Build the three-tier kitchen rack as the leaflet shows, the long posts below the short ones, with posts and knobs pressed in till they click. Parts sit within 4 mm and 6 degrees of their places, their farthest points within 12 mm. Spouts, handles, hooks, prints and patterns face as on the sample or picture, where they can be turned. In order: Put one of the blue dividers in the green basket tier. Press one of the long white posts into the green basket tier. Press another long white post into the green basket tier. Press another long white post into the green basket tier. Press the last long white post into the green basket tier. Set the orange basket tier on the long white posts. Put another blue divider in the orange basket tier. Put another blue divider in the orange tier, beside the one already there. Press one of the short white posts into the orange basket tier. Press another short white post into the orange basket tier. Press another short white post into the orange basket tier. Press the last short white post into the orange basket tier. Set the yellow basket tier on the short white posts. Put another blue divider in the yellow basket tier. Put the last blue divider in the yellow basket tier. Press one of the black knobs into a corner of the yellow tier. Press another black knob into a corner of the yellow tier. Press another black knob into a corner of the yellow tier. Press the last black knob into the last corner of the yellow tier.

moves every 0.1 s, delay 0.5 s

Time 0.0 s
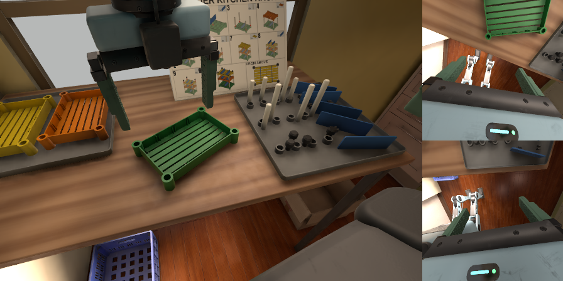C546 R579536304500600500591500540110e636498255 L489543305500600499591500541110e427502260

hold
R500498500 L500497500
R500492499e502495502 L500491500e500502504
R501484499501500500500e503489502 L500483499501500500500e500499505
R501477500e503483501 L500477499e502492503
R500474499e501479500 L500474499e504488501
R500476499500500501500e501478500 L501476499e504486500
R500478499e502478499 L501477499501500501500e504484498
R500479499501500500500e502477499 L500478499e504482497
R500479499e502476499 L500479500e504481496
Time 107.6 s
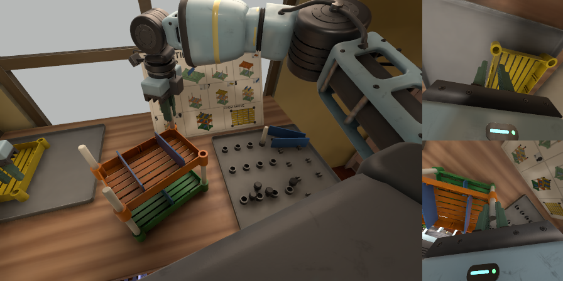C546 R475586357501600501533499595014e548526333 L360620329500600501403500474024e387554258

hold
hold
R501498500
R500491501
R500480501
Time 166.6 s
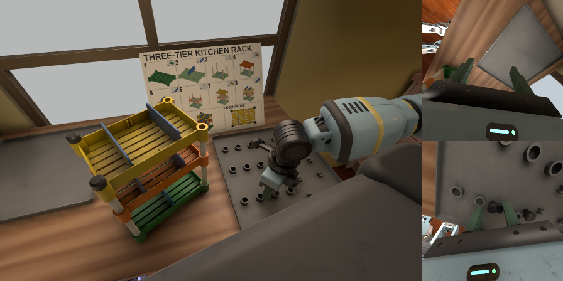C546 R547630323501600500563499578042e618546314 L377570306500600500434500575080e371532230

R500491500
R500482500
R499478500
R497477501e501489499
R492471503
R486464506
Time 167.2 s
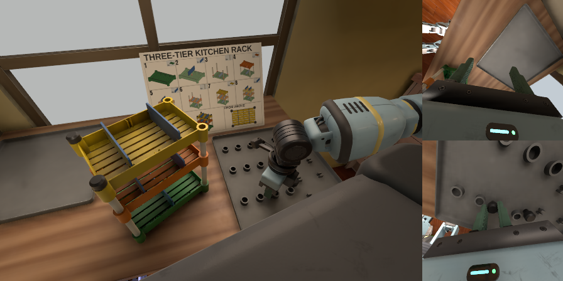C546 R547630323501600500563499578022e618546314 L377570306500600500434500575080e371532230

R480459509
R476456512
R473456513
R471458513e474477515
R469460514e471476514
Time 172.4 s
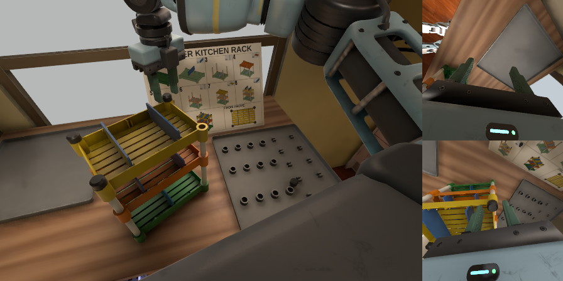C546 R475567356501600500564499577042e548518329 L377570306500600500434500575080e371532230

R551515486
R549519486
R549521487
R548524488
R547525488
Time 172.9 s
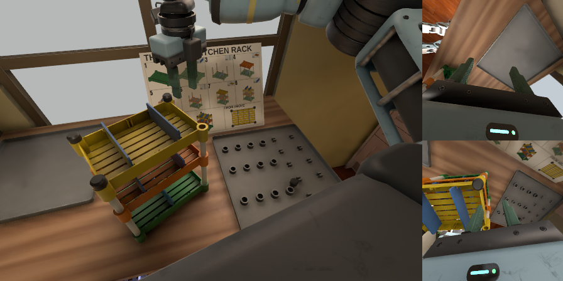C546 R490564352501600501563498577042e561515330 L376570306500600500434500575080e371532231

R546526487e544515485
R545528487e543516482
R544530488e539521481
R543531489e539522478
R542533489e536522476
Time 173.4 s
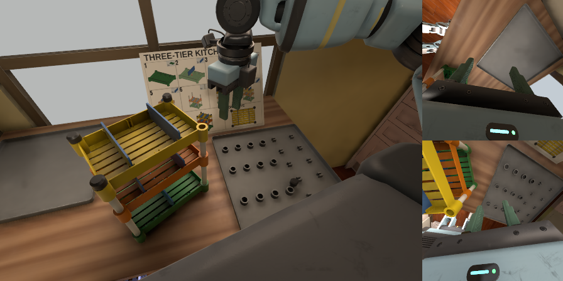C546 R517575345501600501563499577042e589521327 L376570306500600500434500575080e371532231

R540535489e534522474
R538536490
R535536491
R529533492
R523528494
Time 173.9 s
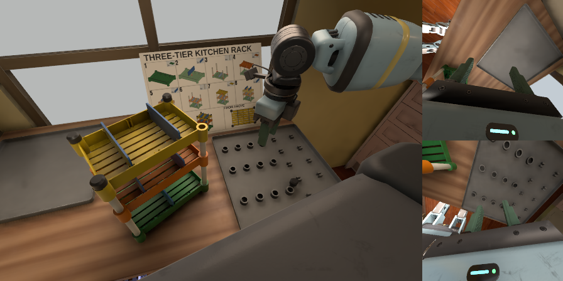C546 R542590338501600500563499577042e613531317 L376570306500600500434500575080e371532231

R518524495
R515523496
R514522496
R512519497
R507511498
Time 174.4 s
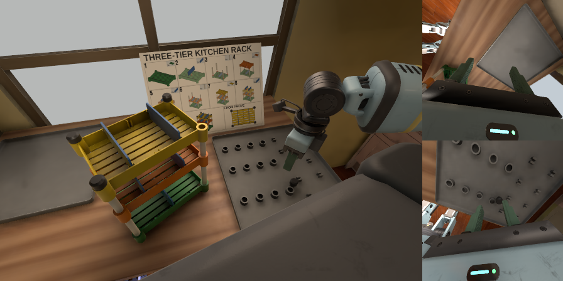C546 R560609333501600500563499578042e629543302 L377570306500600500434500575080e370532231

hold
hold
hold
R500500500
hold
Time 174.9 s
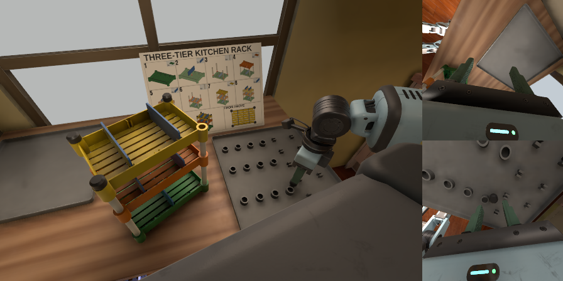C546 R568620331501600500563499578042e633547296 L376570306500600500434500575080e371532231

hold
R499510502
R498520503
R499523503500501501500
R500521502
R500513500
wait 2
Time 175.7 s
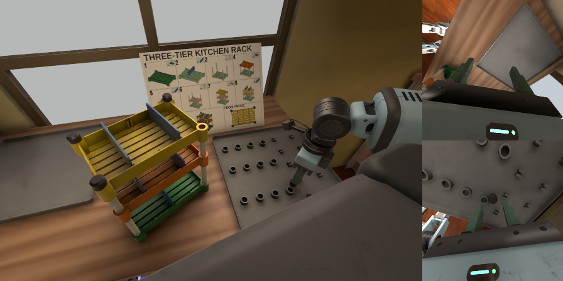C546 R568622331502600500563499578042e633547296 L377570306500600500434500575080e371532231

R500500500500500500460
R500500500500500500460
R500500500500500500460
R500500500500500500472
hold
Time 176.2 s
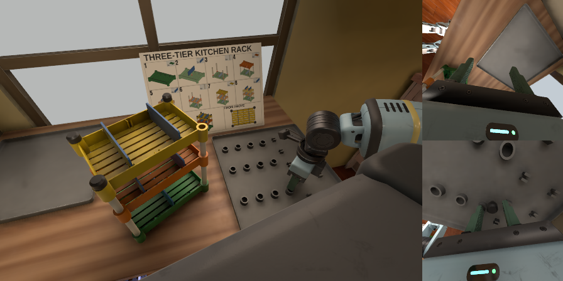C546 R568630332501600500564500577042e632548298 L377570306500600500434500575080e371532231

hold
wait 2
R500491500
R499481500
R497477499
R493477499
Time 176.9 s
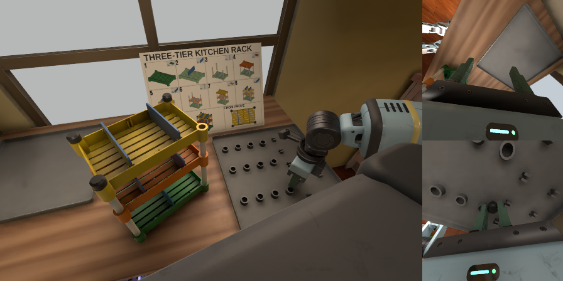C546 R568630332501600500564500577021e632548298 L377570306500600500434500575080e371532231

R484471500
R476463500
R470458499e483483522
R467457499
R466457499
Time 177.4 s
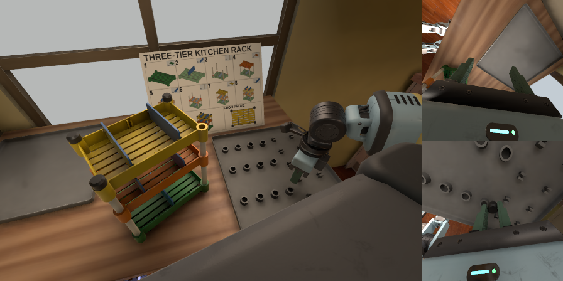C546 R567623331501600500564500577021e633547297 L377570306500600500434500575080e371532231

R465459499499499500500
R464459499
R463460499
R461461499500500500500
R460462499e463471518
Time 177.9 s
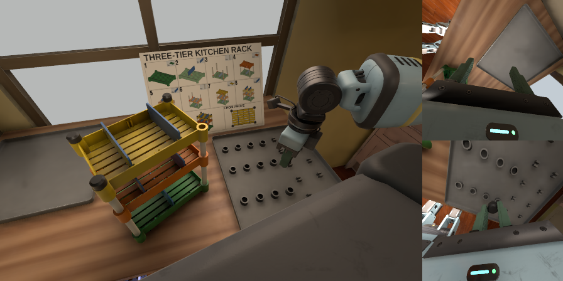C546 R552601331501600500564499577021e626540305 L377570306500600500434500575080e371532231

R459463499e461470515
R459464499
R457468499
R455470500
R457479500
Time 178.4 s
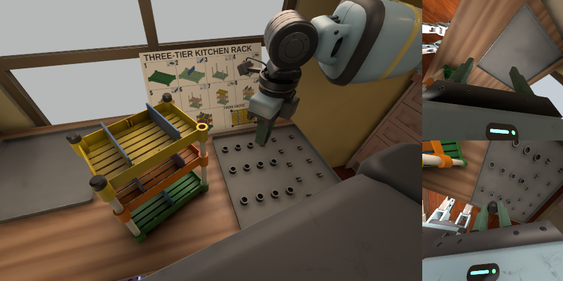C546 R531579331501600500563500577021e610528318 L377570306500600500434500575080e371532231

R462488499e463487504
R474499499
R485506500
R494509501
R499505501
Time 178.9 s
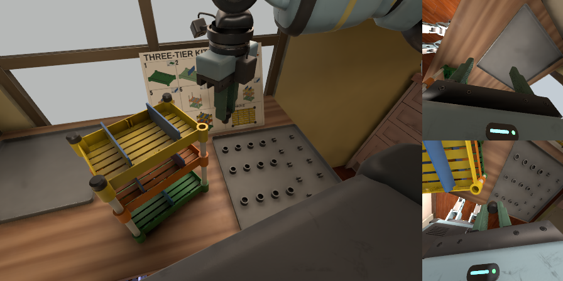C546 R508561331501600500564499577021e587514325 L377570306500600500434500575080e371532230

hold
hold
hold
hold
R500500500
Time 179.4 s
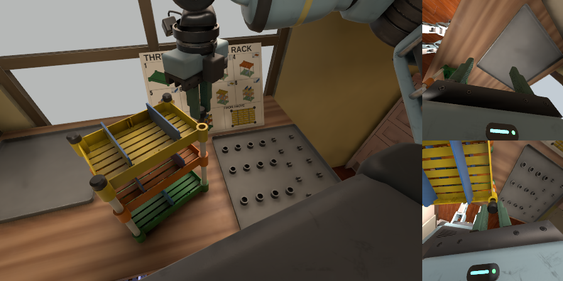C546 R498562331501600500564499577021e574511327 L376570306500600500434500575080e371533231

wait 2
R500506499
R500512499
R500514500
R500513500
R501513500
R501514500
R501514500
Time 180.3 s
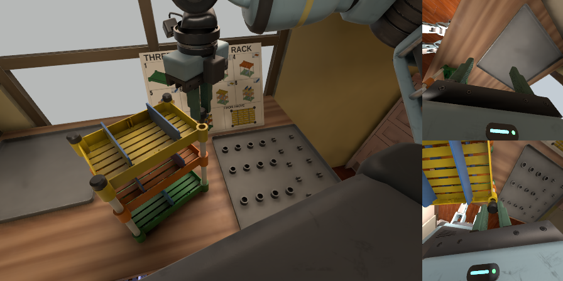C546 R498563330501600500564500577021e575512327 L376570306500600500434500575080e371532231

R501517500500500500500
R501518501
hold
hold
hold
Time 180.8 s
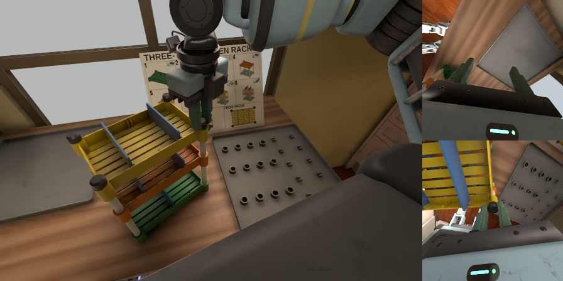C546 R498570331500600500564499577021e575515329 L376570306500600500434500575080e371532231

hold
R500509500e499499500
R500502500499500499521
R500500500
hold
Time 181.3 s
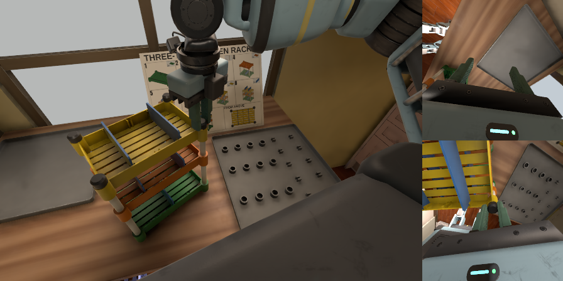C546 R498570331500600501564499577021e575516329 L376571306500600500434500575080e371533232

hold
R500498499
R500492500
R500485501500500500538
R505482502
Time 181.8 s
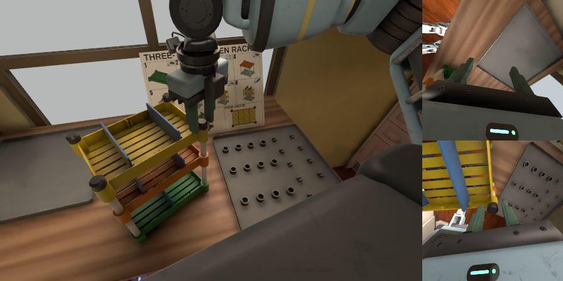C546 R498570330501600500564499577042e575515328 L377570306500600500434500575080e371532230

R512482503
R525483507
R538484512e534500491
R546487514e540504489
R548491514e541508488
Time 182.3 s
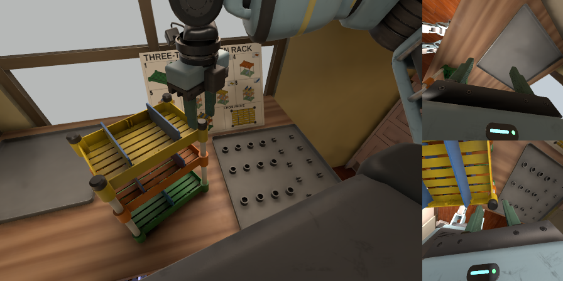C546 R498565330501600500564499577051e575513328 L377570306500600500434500575080e371532230

R545496514e538511488
R540500513e532512489
R529502509e523509491
R518505505
R508503503
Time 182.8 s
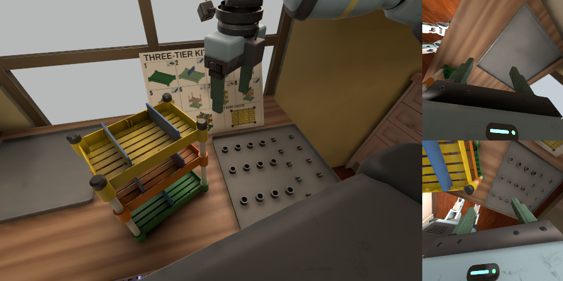C546 R516557336500600500564500577080e589513324 L376570306500600500434500575080e371532231

hold
R500500500
hold
R500500500
hold
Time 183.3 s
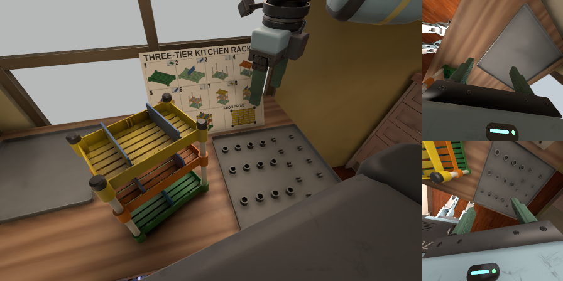C546 R533557340500600500564500577080e604518318 L377570306500600500434500575080e371532231

hold
hold
hold
hold
hold
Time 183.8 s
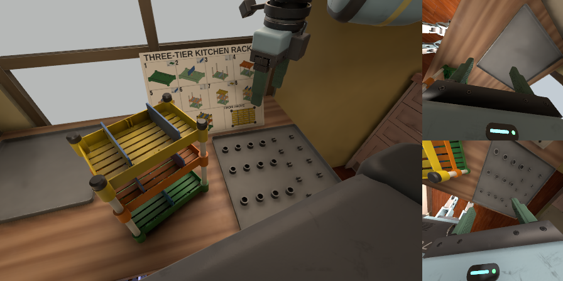C546 R533557341501600500564499577080e605518318 L377570306500600500434500575080e371532231

hold
hold
hold
hold
hold
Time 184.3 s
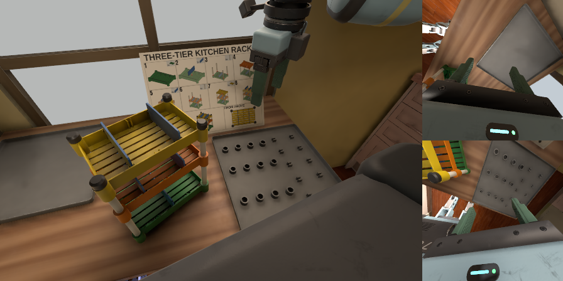C546 R533557341501600500564499577080e605518318 L377570306500600500434500575080e371532231

done
